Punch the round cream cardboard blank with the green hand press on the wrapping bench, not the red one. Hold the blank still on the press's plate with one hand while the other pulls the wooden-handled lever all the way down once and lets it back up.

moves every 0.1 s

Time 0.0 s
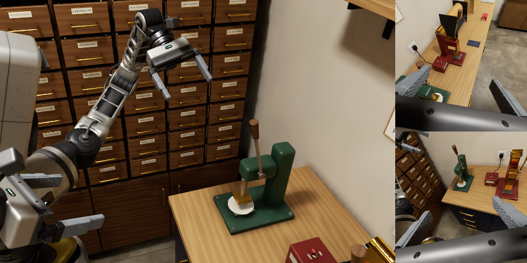C536 R455606345556552564574502433110e417637270 L497606439552556435416520450110e442636502

hold
R504501506500500498500 L502501500
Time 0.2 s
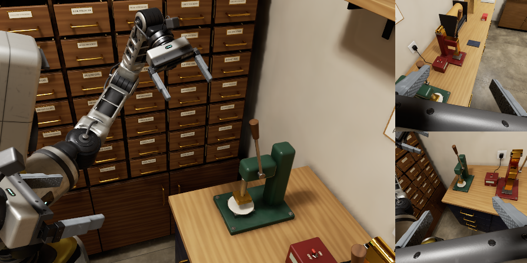C536 R455605345557552564574502433110e417637270 L497606439552556435416520450110e442636502

R511503517500500495500 L506503500500501501500
R518507528500500492500 L512505500500503501500
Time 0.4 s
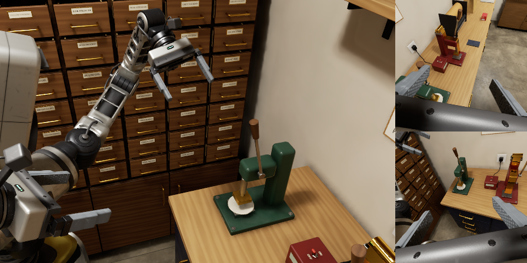C536 R457606348558550564574500433110e419637271 L498606439551556435415520451110e442636502

R524509536500499489500 L516508501500504501500
R527510539500499487500 L518509502500504501500
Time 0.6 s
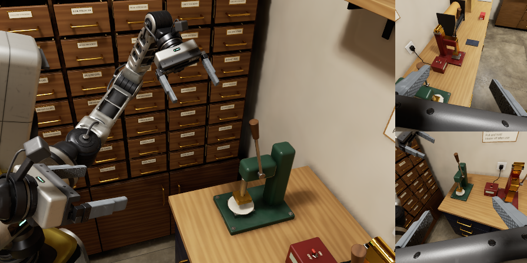C536 R464609358563544564574492433110e423638274 L502608440548557433413519454110e445637502

R527511540500498487495 L519510502500503501490
R527512540499498487500 L521512503500504500500
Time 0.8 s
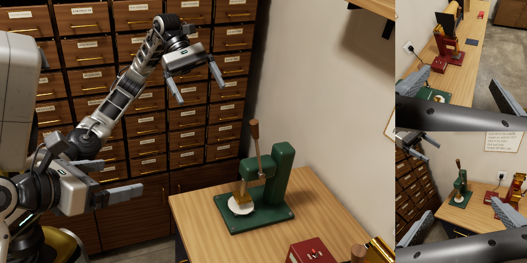C536 R469611366565539565574485434105e427639278 L507611440546557432412519456100e447638501

R527513539499498487494 L522513505499504500479
R528514538499497487500 L522514507499504500500
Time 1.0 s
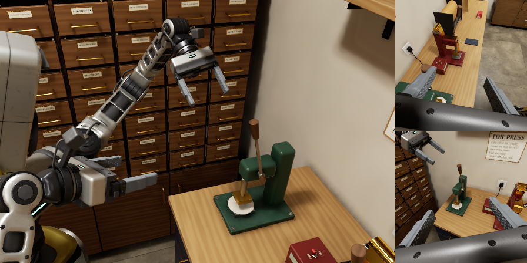C536 R475614375568533566573478436100e432641282 L512613442544556430411518459088e449640501

R528515537499496488494 L522515507499504500485
R529516536498496488500 L524517507499504500500
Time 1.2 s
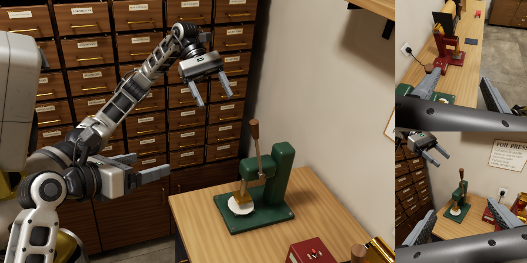C536 R479616381568529567573472437094e436644287 L515616443542556429410518461073e450641500

R529517536498496488493 L525519508499504500485
R529518536497495489500 L525520510499504499500
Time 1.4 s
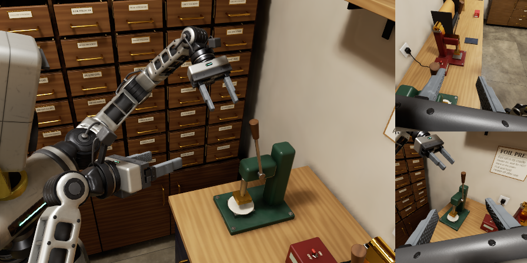C536 R487621391568523569572463441087e439647292 L522621445539555426408518465058e451642500

R529519535497493490495 L525521510499504498489
R529520534497492490500 L525523510499504498500
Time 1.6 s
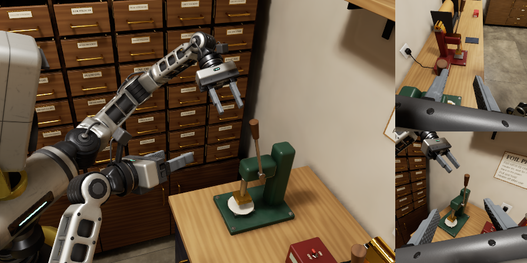C536 R493625399566520573572457446082e442650297 L527626447538554425407519467047e452642500

R530521533497492490500 L525525510499504498500
R530521533497490491500 L525526510499504498500
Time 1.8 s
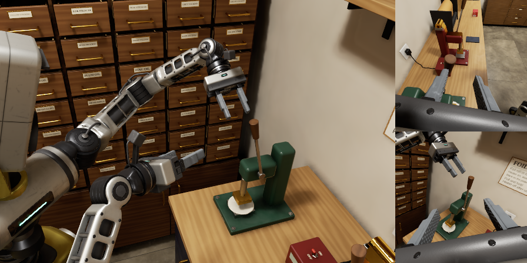C536 R499629406562517576572450452082e445653302 L532631449536553423407520470047e453643499

R529522532496489492500 L524527509498504497500
R526521529496488493500 L521526507498504497500
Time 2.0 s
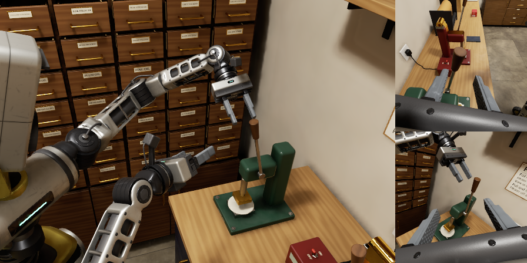C536 R504633411558516580573446458082e446654307 L536635451535551422406521472047e455644499

R522518526497489495500 L516523506498504496497
R518513519498491497500 L511518504499503497500
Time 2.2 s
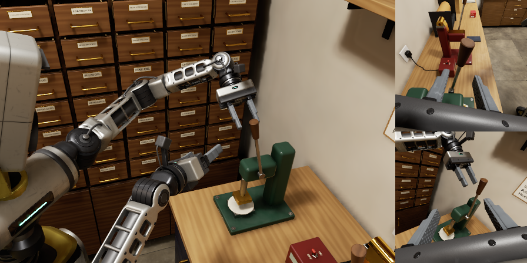C536 R508637417552516584574442466082e448653311 L540641452534549420406523475044e456645498

R513509513499493498500 L507513502499502498500
R507505507499495498500 L504507500
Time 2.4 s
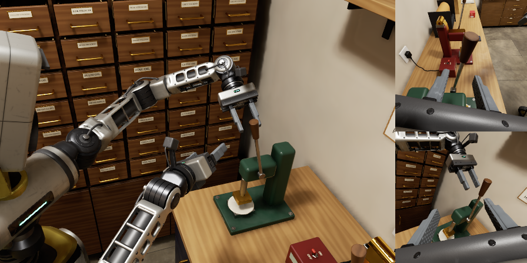C536 R511640421546516587575440471082e449653315 L542644453533548419406525476044e457645498

L502503500
R501500500 L500500500500500499500
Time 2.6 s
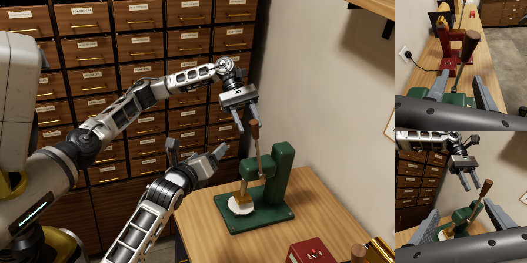C536 R512640421545516588574439472082e449654316 L542644453533548419406525476044e457645498

hold
hold
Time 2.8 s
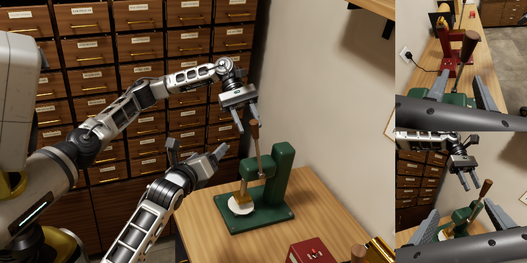C536 R512640421546516588574439472082e449654316 L542644453533548419406526476044e457645498

R500500501 L501501498
R502501504 L504507489
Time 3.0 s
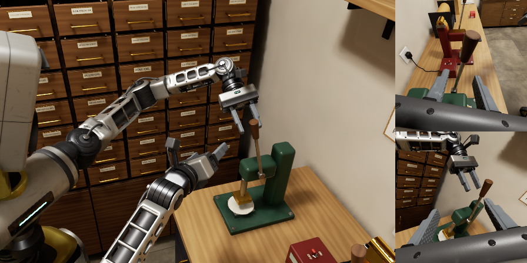C536 R512640422546516588575439472082e449654316 L542645452534548419406526476044e457645498

R505502509500500501500 L507514478
R509505516500501502500 L504521470500501500500
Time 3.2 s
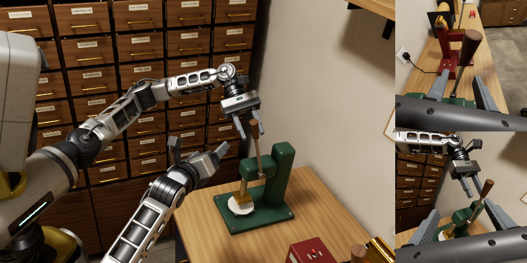C536 R513640423545516588575440472082e449654318 L544647448533548419406526476044e458645498

R512506519501501502500 L497525468501502498500
R510505517501500502500 L489520477503505492500
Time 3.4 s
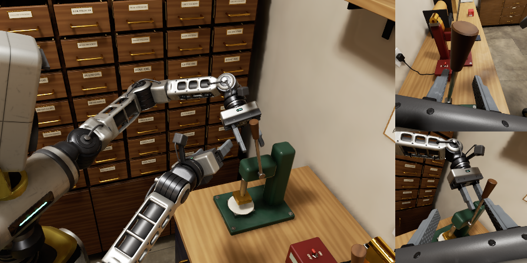C536 R516642428546516588576442471082e450654323 L543654440533548418406528479044e457645498

R507503512 L484514488505507487500
R506502508 L482511495506509485500
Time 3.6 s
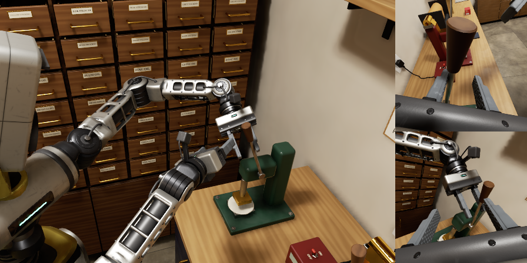C536 R517642431545516588576442471082e450654327 L539656438533548419409539486044e453643500

R505501507500501500500 L483511496506509485500
R505501507 L485511496506509485500
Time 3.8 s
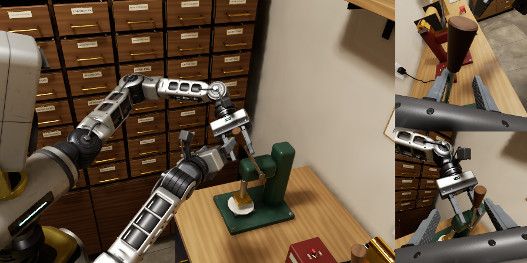C536 R518643432546516587576442471082e450654329 L536659437533548419413549494044e449641501

R503501508 L486512497506509485500
R504501507 L488511497505508488500
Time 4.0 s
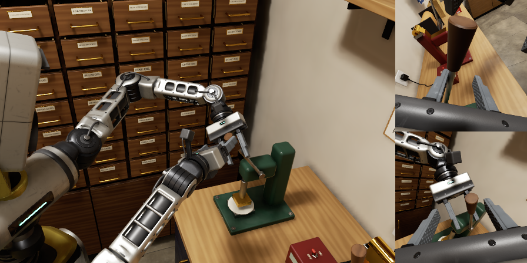C536 R519643433546517587576442471082e450654331 L534660437533548419418557500044e446639502

R503501506e501494507 L491508498504506491500
R503501505e500489502 L495505499502503495500
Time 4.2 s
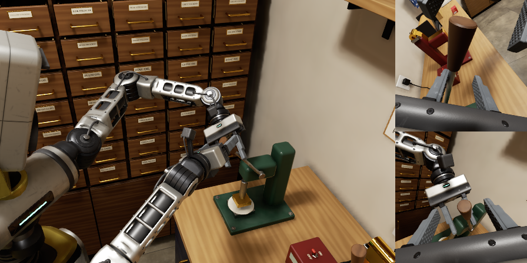C536 R520643435546516587576442471082e450653332 L532663436533548419423563506044e445639502

R502501504500500500460e501486501 L497503500501502497500
R502501503500500500460e500488502
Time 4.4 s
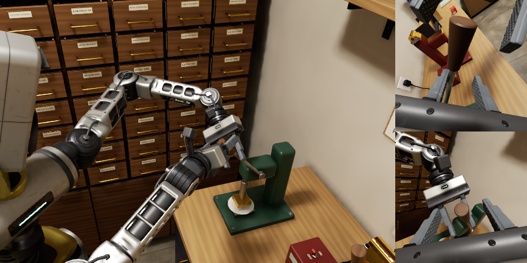C536 R520643436546516587576442471061e451650333 L531663436533548418424564507044e444639502

R501500502500500500460e500491500
R500500500500500500460e500496499 L500500500
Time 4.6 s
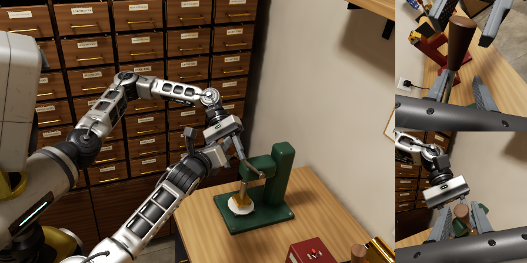C536 R520643436546516587576442471037e451648333 L531663436533548418424564507044e444639502

R500500500500500500463
hold
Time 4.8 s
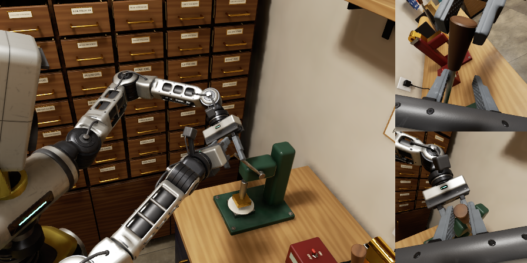C536 R520643436546516587576442471025e451648333 L531663436533548418424564507044e444639502

R500500500
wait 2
L497492512
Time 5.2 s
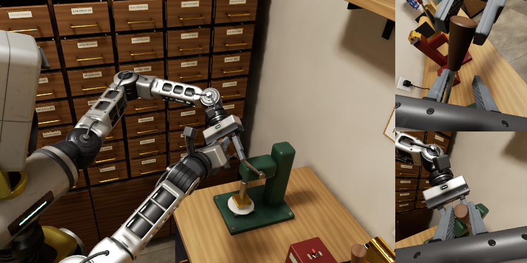C536 R520643436546516587576442471025e451648333 L531663436533548418424564507044e444639502

L494485524500499501500
L496489532498496504500
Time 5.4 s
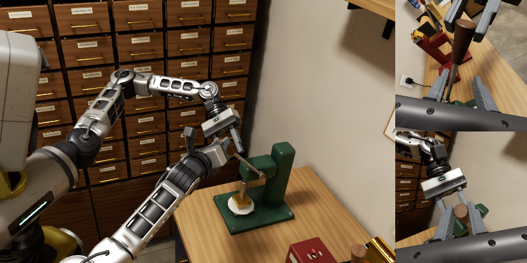C536 R520643436546516587576442471025e451648333 L529659442533548419423563506044e442638503

L500501532496493509500
L503515531495490512500
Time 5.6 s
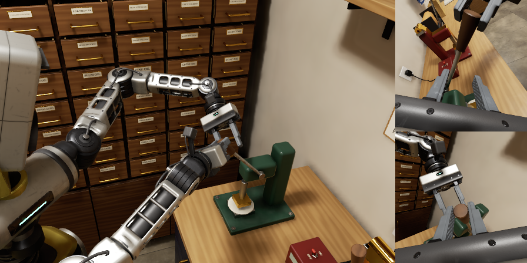C536 R520643436546516587576442471025e451648333 L529660448534547419419559501044e440637503

L505526529495489513500
L506536527495489513500
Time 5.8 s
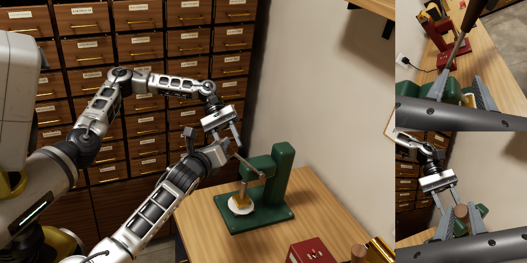C536 R520643436546516587576442471025e451648333 L531667456536548420413549490044e439636503

L507542525495490513500
L507546521495490513500
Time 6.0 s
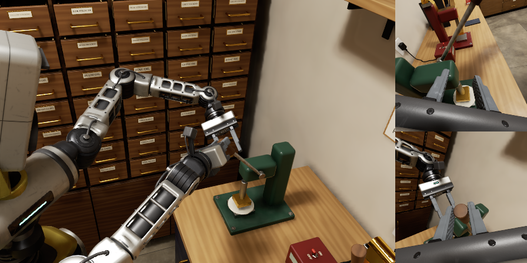C536 R520643436546516587576442471025e451648333 L532676461538548421410540481044e440637503

L507549517495490513529
L507550514495490512500
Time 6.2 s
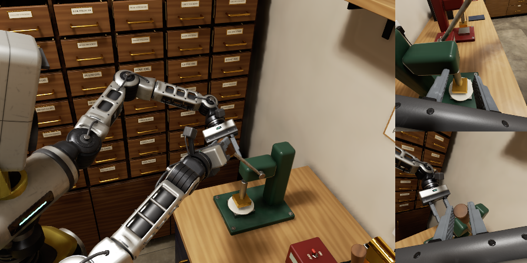C536 R520643436546517587576442471025e451648333 L533687464539548422408530473058e442639503

L507550510496490512540
L508550504496490512535
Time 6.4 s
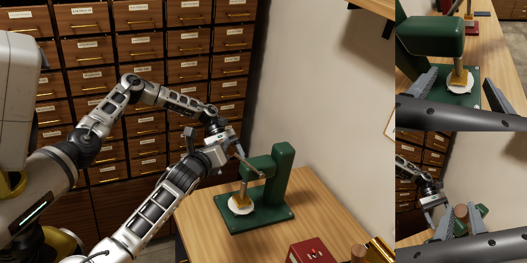C536 R520643436546517587576442471025e451648333 L535695466540549422408523468084e446641502

L507549499495490513527
L507542494495490512500
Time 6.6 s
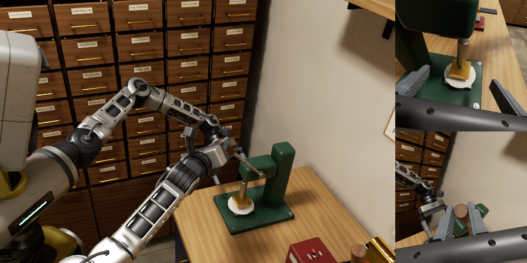C536 R520643436546517587576442471025e451648333 L537708465541550424410511458110e451644501

L506533491496491510500
L504522491498494507500
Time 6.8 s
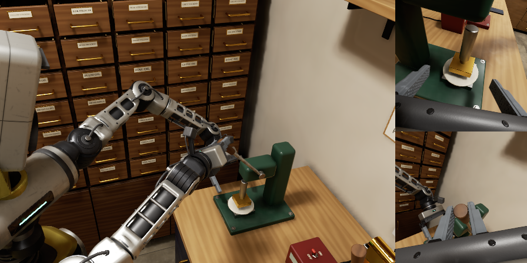C536 R520643436546517587576442471025e451648333 L538714463542550425412503453110e454647500

L502514492499496505500
L501507495499498503500
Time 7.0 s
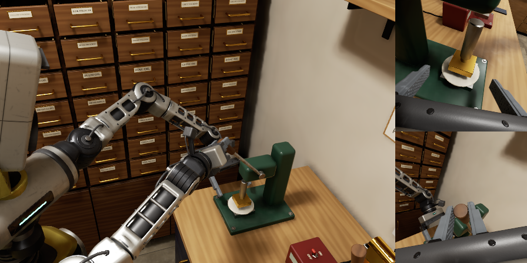C536 R520643436546517587576442471025e450648333 L538717462542551425413500451110e455648499

hold
hold
hold
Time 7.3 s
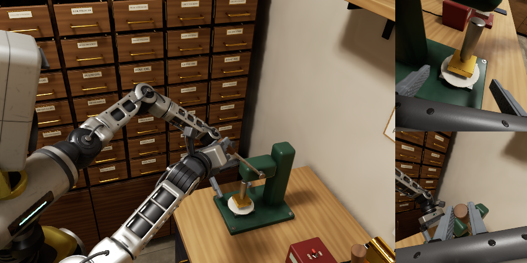C536 R520643436546517587576442471025e451648333 L538717462542551425413500451110e456648499

L505506490
L511513480
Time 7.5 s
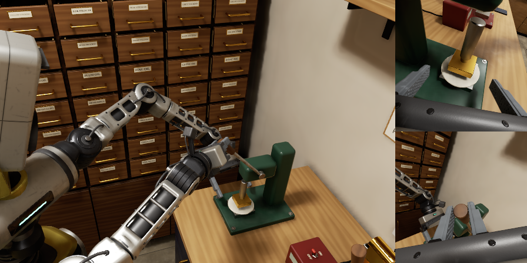C536 R520643436546517587576442471025e451648333 L539717462542551425413500451110e456649498

L512515478
L510512482500499499500
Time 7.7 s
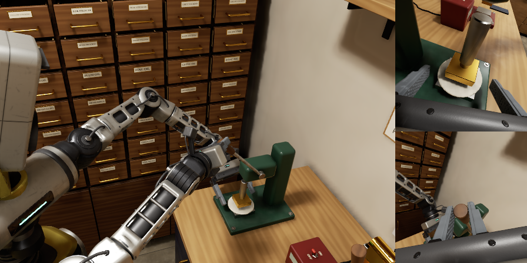C536 R520643436546517587576442471025e451648333 L542721455542551425413500451110e460652497

L507508487
L504505491
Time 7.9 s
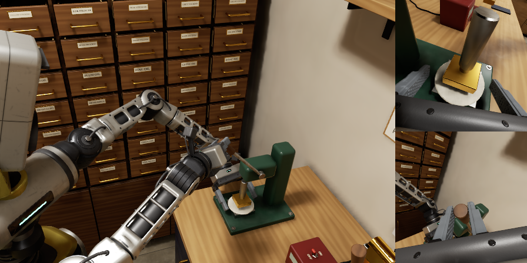C536 R520643436546516587576442471025e451648333 L543723452543551425413500450110e461653496

L502502497
L501501499
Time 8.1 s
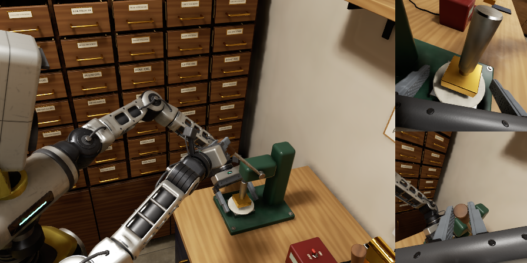C536 R520643436546517587576442471025e451648333 L544724451543551425413500450110e462654495

hold
L500500500500500500476
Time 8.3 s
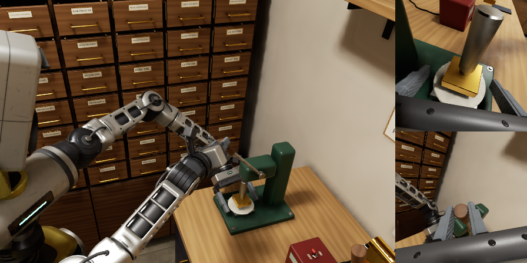C536 R520643436546517587576442471025e451648333 L544724451543551425413500450110e462654495

L500500500
hold
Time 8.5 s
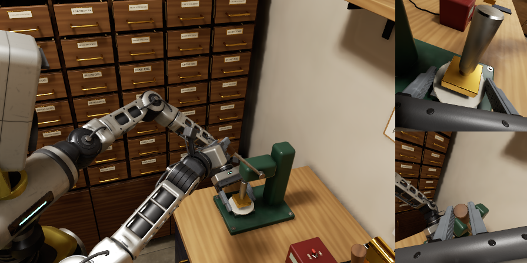C536 R520643436546517587576442471025e451648333 L544724451543551425413501450088e462654495

hold
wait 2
R496505498501500497500
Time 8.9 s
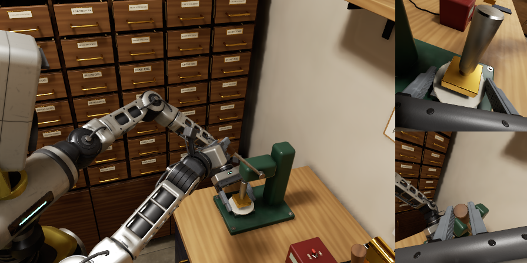C536 R520643436546516587576442471025e451648333 L544724451543551425413500450088e462654495

R491510496502501493500
R489514496503501491500
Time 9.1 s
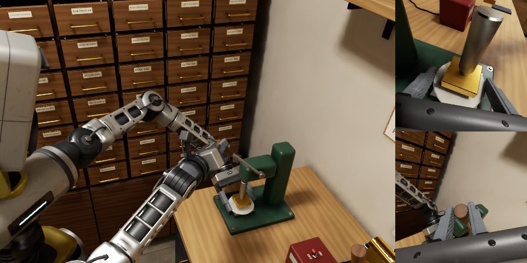C536 R518645435547512587573439469025e451649330 L544724451543551425413500450088e462654495

R489514496503501491500e499499484 Le500501500
R488516497502500492500e498518488
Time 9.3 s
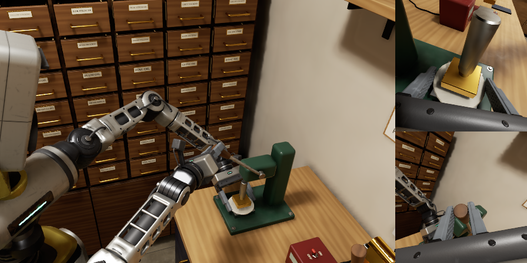C536 R516648435549506587568435467025e450649326 L544724451543550425413501450088e462654495

R487519496502499490500e496549492
R485524495504500487500e490566495
